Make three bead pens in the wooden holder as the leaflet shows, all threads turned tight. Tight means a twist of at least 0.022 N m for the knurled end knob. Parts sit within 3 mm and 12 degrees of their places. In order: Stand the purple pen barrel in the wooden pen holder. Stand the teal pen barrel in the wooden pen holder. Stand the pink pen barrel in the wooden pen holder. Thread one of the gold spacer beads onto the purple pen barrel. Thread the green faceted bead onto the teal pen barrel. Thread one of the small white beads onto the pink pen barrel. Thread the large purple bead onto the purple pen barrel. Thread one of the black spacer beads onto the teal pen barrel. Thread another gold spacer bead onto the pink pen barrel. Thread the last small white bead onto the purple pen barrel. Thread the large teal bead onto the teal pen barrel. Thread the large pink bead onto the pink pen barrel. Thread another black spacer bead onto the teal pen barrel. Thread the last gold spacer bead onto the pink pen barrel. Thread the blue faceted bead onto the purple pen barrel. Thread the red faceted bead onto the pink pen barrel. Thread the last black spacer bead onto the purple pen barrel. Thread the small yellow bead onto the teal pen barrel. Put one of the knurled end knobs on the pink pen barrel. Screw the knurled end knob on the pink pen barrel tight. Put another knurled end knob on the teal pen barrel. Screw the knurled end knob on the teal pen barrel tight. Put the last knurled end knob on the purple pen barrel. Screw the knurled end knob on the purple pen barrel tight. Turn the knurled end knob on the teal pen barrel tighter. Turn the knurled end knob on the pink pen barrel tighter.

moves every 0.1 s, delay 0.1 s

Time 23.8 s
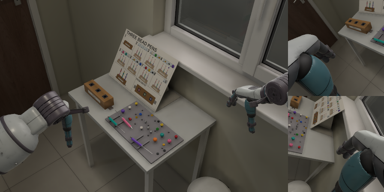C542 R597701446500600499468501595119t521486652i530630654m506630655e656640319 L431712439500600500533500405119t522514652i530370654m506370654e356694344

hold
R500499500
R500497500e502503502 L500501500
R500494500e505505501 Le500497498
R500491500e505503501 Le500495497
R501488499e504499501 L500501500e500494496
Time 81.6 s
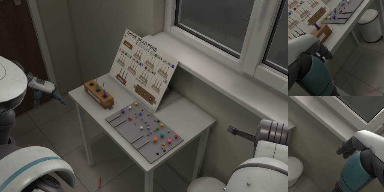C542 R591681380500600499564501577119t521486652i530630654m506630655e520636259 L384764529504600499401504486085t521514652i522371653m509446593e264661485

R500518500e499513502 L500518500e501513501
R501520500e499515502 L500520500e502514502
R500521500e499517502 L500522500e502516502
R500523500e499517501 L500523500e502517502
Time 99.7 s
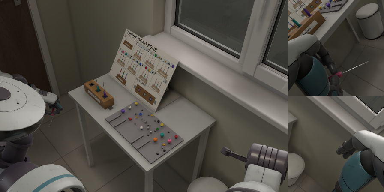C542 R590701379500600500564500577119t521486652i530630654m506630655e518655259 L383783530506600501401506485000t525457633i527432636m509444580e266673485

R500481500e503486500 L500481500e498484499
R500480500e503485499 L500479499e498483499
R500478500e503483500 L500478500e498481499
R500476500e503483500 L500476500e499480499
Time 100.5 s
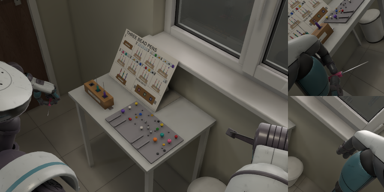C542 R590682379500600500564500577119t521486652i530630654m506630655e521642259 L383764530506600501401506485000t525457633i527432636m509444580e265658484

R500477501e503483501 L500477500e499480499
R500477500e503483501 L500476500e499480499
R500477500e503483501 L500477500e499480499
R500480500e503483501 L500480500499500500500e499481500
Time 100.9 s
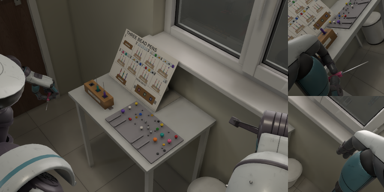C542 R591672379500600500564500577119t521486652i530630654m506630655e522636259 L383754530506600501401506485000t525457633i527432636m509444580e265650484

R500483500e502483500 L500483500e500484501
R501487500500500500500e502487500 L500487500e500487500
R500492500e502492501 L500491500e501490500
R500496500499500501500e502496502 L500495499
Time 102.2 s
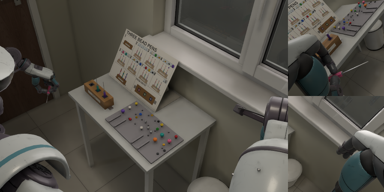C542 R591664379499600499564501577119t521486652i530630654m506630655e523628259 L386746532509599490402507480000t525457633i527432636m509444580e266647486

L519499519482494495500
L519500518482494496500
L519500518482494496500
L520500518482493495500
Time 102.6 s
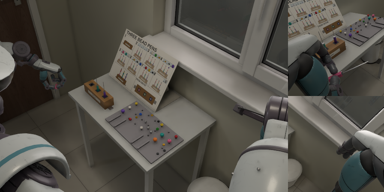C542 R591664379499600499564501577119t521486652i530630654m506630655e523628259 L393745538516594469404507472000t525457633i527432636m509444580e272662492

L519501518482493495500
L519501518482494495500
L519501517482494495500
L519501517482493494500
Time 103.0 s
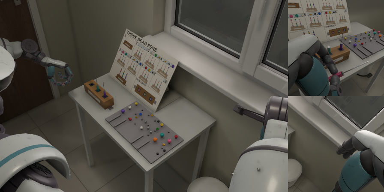C542 R591664379499600499564501577119t521486652i530630654m506630655e523628259 L403745545527580445408503460000t525457633i527432636m509444580e280676497

L519501517482493493500
L519501517483493492500e522524508
L519502516483494492500
L519502516484494491500
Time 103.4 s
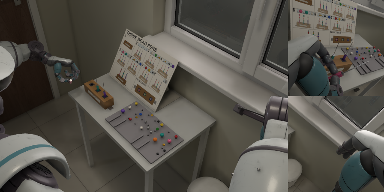C542 R591664379499600499564501577119t521486652i530630654m506630655e523628259 L411745551539560430413501451000t525457633i527432636m509444580e290687501

L519503516484493490500e524533502
L519502516484493490500e524539496
L519502515484493491500e526544493
L519502514484493491500e529545491
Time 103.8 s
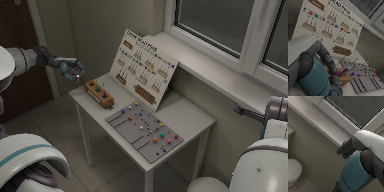C542 R591664379499600499564501577119t521486652i530630654m506630655e523628259 L419744558552537423417500444000t525457633i527432636m509444580e300700502

L519503514484493490500e531544489
L519503514483493490500e532542488
L519503514484494490500e534540487
L516501511487495492500e530533488
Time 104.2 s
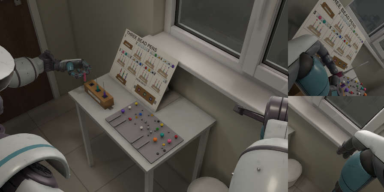C542 R591664379499600499564501577119t521486652i530630654m506630655e523628259 L427744564563512423423496437000t525457633i527432636m509444580e312718498

L512501508490496494500e523524490
L506500504e512513494
L502501501498499499500
hold
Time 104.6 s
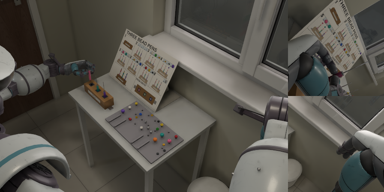C542 R591664379499600499564501577119t521486652i530630654m506630655e523628259 L432744567567495426426493433000t525457633i527432636m509444580e322728494

hold
hold
L500502500
L500504500500499499500
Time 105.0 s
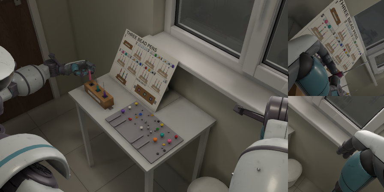C542 R591664379499600499564501577119t521486652i530630654m506630655e523628259 L432744567567495426426493433000t525457633i527432636m509444580e322728494

L501505499
L501506499
L500505500499500499500
L500506500499499499500
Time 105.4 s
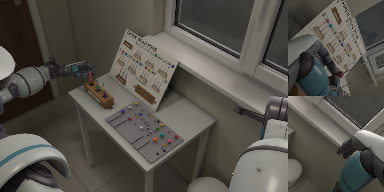C542 R591664379499600499564501577119t521486652i530630654m506630655e523628259 L433746567568494427427494432000t525457633i527432636m509444580e323730493

L501505500
L501505500e505506497
L500505500e508507496
L500506499e508507496
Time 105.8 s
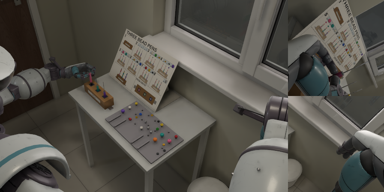C542 R591664379499600499564501577119t521486652i530630654m506630655e523628259 L433749567568493427427494432000t525457633i527432636m509444580e324731492

L500505500e506504498
L500507500e504503499
L500506500e503502500
L500505500e502501500
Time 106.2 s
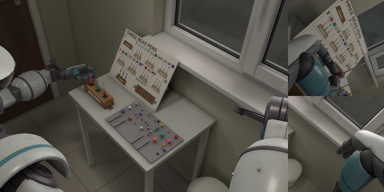C542 R591664379499600499564501577119t521486652i530630654m506630655e523628259 L433751567568493427427494432000t525457633i527432636m509444580e327733491

L500505500
L500505500
L500506500
L500506500
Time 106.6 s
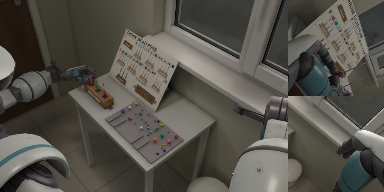C542 R591664379499600499564501577119t521486652i530630654m506630655e523628259 L433753567568493427427494432000t525457633i527432636m509444580e327734491

L500506500
L500505500
hold
L500501500
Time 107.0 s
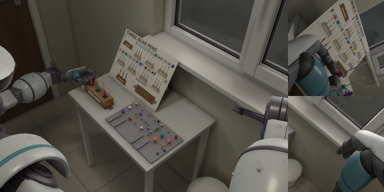C542 R591664379499600499564501577119t521486652i530630654m506630655e523628259 L433756567568493427427494432000t525457633i527432636m509444580e329734491

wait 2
Lt500499500i501503499
Lt500501500i500501500
Li500499500
hold
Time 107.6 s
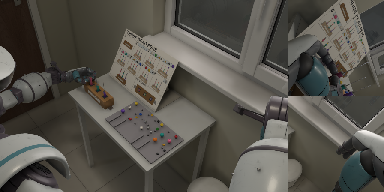C542 R591664379499600499564501577119t521486652i530630654m506630655e523628259 L433756567568493427427494432000t525457633i527432636m509444580e329734491

Lt500501500i500498500
Lt500502500i500498500
Lt500505500i499493500m500501504
Lt500508500i499490499m500500507
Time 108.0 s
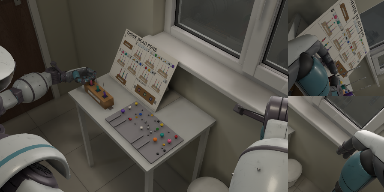C542 R591664379499600499564501577119t521486652i530630654m506630655e523628259 L433756567568493427427494432001t524459633i527430636m509444580e329734491

Li499491499m500500507
Lt500503500m500500507
Lt500499500m500501506
Lm500501505
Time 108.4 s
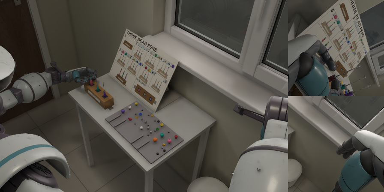C542 R591664379499600499564501577119t521486652i530630654m506630655e523628259 L433756567568493427427494432013t524466633i526420635m509445588e329734491

hold
hold
L492501509t500497500i500503500
L484500517t500499500i500501500
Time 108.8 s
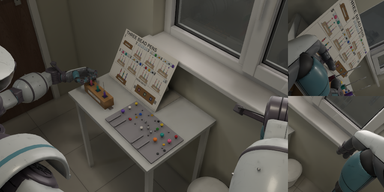C542 R591664379499600499564501577119t521486652i530630654m506630655e523628259 L432756567568493427427494432011t524464633i526420635m509446592e329734491

L477488517504503502500t500498499i500502499m500500499
L477476510508506505500t500499500i500502500m500500501
L480461501512508508500t500501500i500500501e471472514
L486457491514508510500t500499500i500502500m500500499e464471511
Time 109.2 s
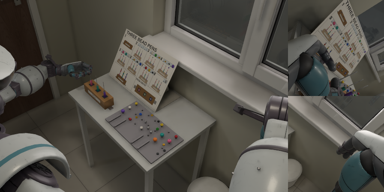C542 R591664379499600499564501577119t521486652i530630654m506630655e523628259 L424750573565501424424495435007t524462633i526422635m509446592e328729495

L493458484515509510500t500499500i500501500m499500500e467472509
L501463481515510509500t500499500e476475508
L511472478515510509500t500497499i500503499m500500498e485479508
L520478476516509508500t500498500i500500501m500500501e491483508
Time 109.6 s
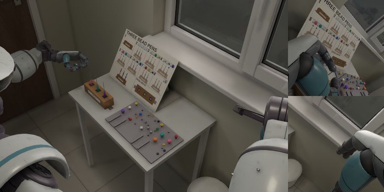C542 R590664379499600499564501577119t521486652i530630654m506630655e523628259 L421735566553525419417497445006t524461633i526423635m508446593e315718499

L528487473516509507500i500501500m500499500e499488507
L534492470516509506500t500500501i500499501m500500502e505492507
L539495468516509506500e509494508
L540497468517509506500
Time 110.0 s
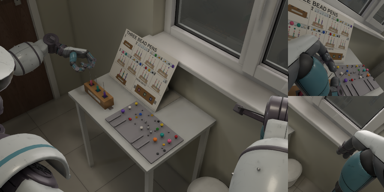C542 R591664379499600499564501577119t521486652i530630654m506630655e523628259 L433731555539548421410500455004t524460633i527424635m508446593e314713502

L539499468517509506500
L539500469517509505500
L539506471517509504500
L539510473518509503500
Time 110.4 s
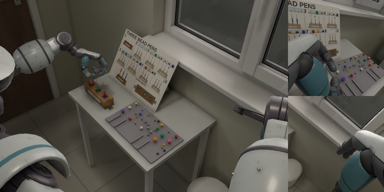C542 R591664379499600499564502577119t521486652i530630654m506630655e523628259 L448732543524568431405501468005t524460633i527424636m509446593e320711505

L538516475518509503500
L537520477518508502500e523503504
L536524478518508501500e523505503
L536526479518509500500e524508501
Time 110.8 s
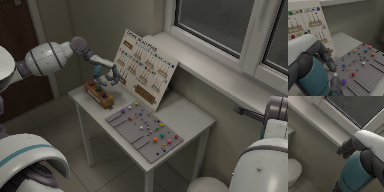C542 R591664379499600499564502577119t521486652i530630654m506630655e523628259 L463740533514584448402504481005t524460633i527424636m508446593e330713508

L536527479518509500500e526510499
L536527480518509500500e526509498
L535528480518508500500e526509498
L535528479518509500500
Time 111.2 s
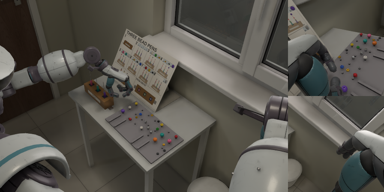C542 R591664379499600499564501577119t521486652i530630654m506630655e523628259 L476750527508594466400506493005t524460633i527424636m509446593e341716508

L535527479518509500500
L534526480517508499500
L528523483514507500500
L520516487511505500500
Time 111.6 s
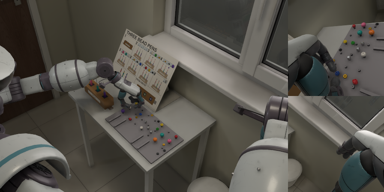C542 R591664379499600499564502577119t521486652i530630654m506630655e523628259 L491763519505599491401506509005t524460633i527424636m508446593e352720506

L511508494
hold
hold
hold
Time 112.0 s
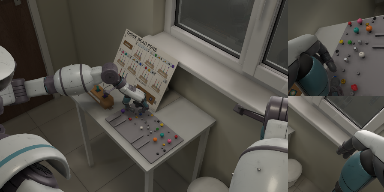C542 R591664379499600499564501577119t521486652i530630654m506630655e523628259 L495766517505600498401505513005t524460633i527424636m509446593e357722505

L500507499501500499500
L501514498
L500518498
L500517500
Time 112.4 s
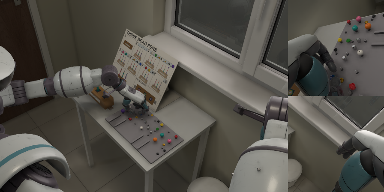C542 R591664379499600499564501577119t521486652i530630654m506630655e523628259 L495769516506600499401506513005t524460633i527424636m508446593e357723504

L500516500
L500514500
L500508500
hold
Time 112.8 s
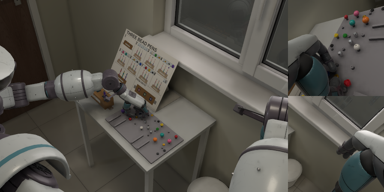C542 R591664379499600499564501577119t521486652i530630654m506630655e523628259 L495775516506600499401506513005t524460633i527424636m509446593e357726502

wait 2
Lt500497500i500504500
Lt500495500i501505500
Li501505500
Lt500496500i501505500
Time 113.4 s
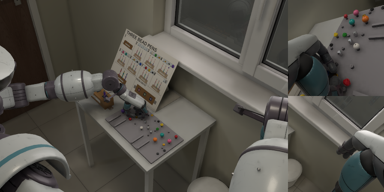C542 R591664379499600499564501577119t521486652i530630654m506630655e523628259 L495776516506600499401506513001t524458633i527427636m509446593e357726502

Lt499497500i500505500
Lt500501499i500501499
Lt500498498i500503497m500500497
L500502500m500501496
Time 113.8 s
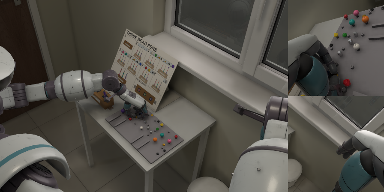C542 R591664379499600499564501577119t521486652i530630654m506630655e523628259 L495775516506600499401506513000t524456634i527429637m509446593e357726502

Lt501496498i501504498
L500501500m500500496
Lm500500496
L500502500m500500496
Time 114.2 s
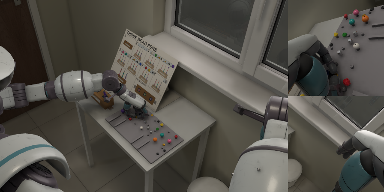C542 R591664379499600499564501577119t521486652i530630654m506630655e523628259 L495776516506600499401506513000t524456633i528429635m509446588e357726502

Lm500500496
L500501500
Lm500500496
hold
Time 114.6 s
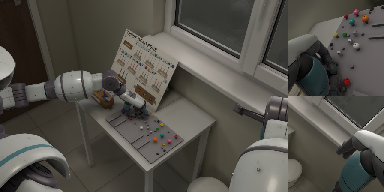C542 R591664379499600499564501577119t521486652i530630654m506630655e523628259 L495776516506600499401506513000t524456633i528429635m509446583e357726502

Lm500499497
hold
hold
L500496500
L500491500
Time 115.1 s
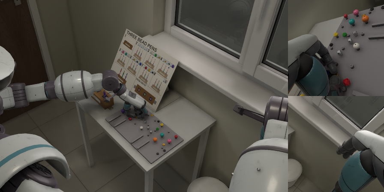C542 R591664379499600499564501577119t521486652i530630654m506630655e523628259 L495776516506600499401506513000t524456633i528429635m509445580e357726502

L500485500
L498481501
L490473507
L480465515
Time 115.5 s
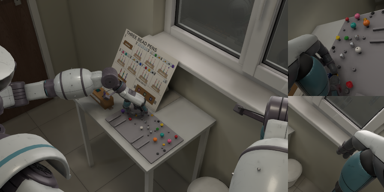C542 R591664379499600499564501577119t521486652i530630654m506630655e523628259 L495772516506600499401506513000t524456633i528429635m509445580e356724503

L470462521
L464463524
L461464526
L462463526
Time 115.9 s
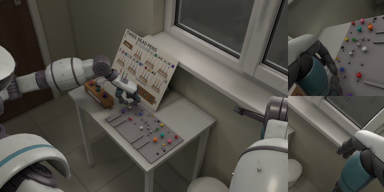C542 R591664379499600499564501577119t521486652i530630654m506630655e523628259 L484756524506600499401506513000t524456633i528429635m509445580e347718507

L462464527
L461465527e471475508
L459470529e469476506
L458475529e470479504
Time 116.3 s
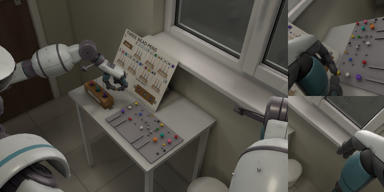C542 R591664379499600499564501577119t521486652i530630654m506630655e523628259 L469742534506600499401506513000t524456633i528429635m509445580e334709511

L464485524e475485501
L473491519
L485497511
hold
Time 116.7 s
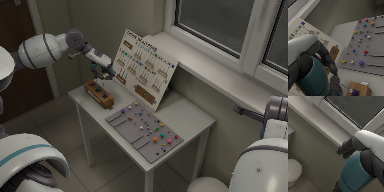C542 R590664379499600499564501577119t521486652i530630654m506630655e523628259 L454734544506600499401506513000t524456633i528429635m509445580e324702512

hold
hold
hold
L500502499
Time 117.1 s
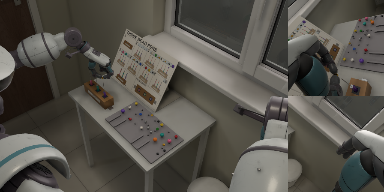C542 R591664379499600499564501577119t521486652i530630654m506630655e523628259 L453734545506600499401506513000t524456633i528429635m509445580e323702511

L500504498
L500506498
L500505498
L501505499
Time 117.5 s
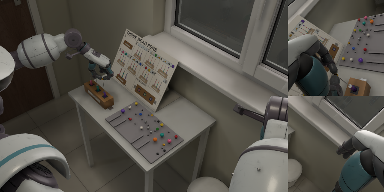C542 R591664379499600499564501577119t521486652i530630654m506630655e523628259 L453735545506600499401506513000t524456633i528429635m509445580e323702511

L501505499500500501500
L500505499
L500505499
L500505500
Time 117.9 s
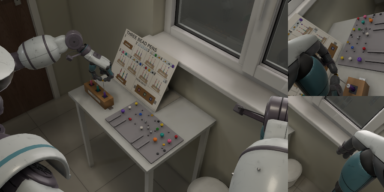C542 R591664379499600499564501577119t521486652i530630654m506630655e523628259 L453737544505600499401505513000t524456633i528429635m509445580e323703511

L500505500
L500504500
L500504500
L500505500
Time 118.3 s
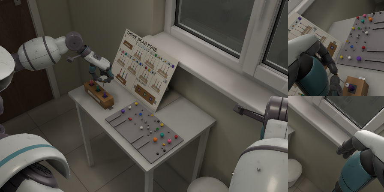C542 R591664379499600499564501577119t521486652i530630654m506630655e523628259 L453739544505600499401505513000t524456633i528429635m509445580e323703511

L500505500
hold
hold
hold
L500508499
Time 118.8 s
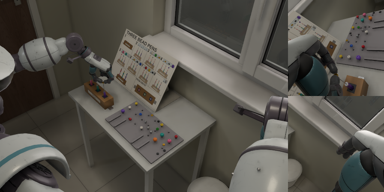C542 R591664379499600499564501577119t521486652i530630654m506630655e523628259 L453741544505600499401505513000t524456633i528429635m509445580e323704510

L500517499
L500524499500500499500
L501523500
L500522500
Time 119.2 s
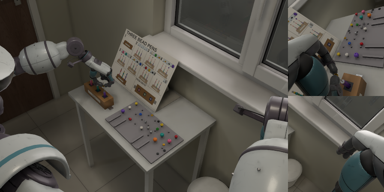C542 R591664379499600499564501577119t521486652i530630654m506630655e523628259 L453747544505600499401505513000t524456633i528429635m509445580e322706509

L501519500i500503499m500499500
L500512500t500499500i500501500
Lt500501500i500499500m500501500
Lm500501500
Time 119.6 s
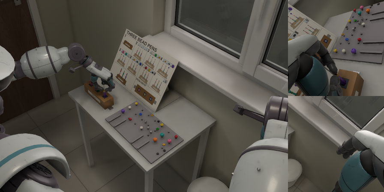C542 R591664379499600499564501577119t521486652i530630654m506630655e523628259 L453754544506600499401506513000t524456633i527429636m509445580e323709507

Lt500502500i500498500
Lt500504500i499495500m500500505
Li499495500m500500507
Lt500502500m500500508
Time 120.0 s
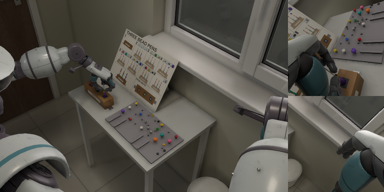C542 R591664379499600499564501577119t521486652i530630654m506630655e523628259 L453754544506600499401506513003t524459633i527426636m509446583e322709507

Lm500500507
Lm500500506
hold
hold
